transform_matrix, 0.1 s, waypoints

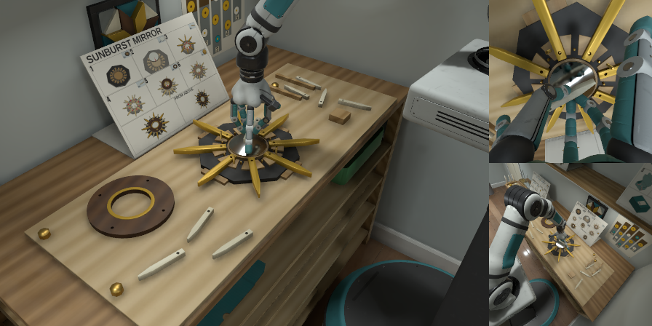R 537 258 94, 0 0 -100, 93 38 0, 14, tips 0 -12 148, 112 -36 130, 9 14 148, -9 13 147, -113 -37 129. Base. Camera -122 975 743, 54 -57 -62, -72 -69 1
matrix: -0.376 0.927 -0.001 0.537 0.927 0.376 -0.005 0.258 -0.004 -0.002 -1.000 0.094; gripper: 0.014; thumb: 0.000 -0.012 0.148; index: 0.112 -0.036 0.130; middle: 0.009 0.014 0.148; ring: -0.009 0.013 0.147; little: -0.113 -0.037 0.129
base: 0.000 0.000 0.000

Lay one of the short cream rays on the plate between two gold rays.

matrix: -0.465 0.885 -0.001 0.495 0.885 0.465 0.002 0.346 0.003 0.000 -1.000 0.091; gripper: 0.000; thumb: 0.000 -0.009 0.146; index: 0.114 -0.037 0.128; middle: 0.010 0.012 0.146; ring: -0.008 0.011 0.146
base: 0.001 0.000 0.000
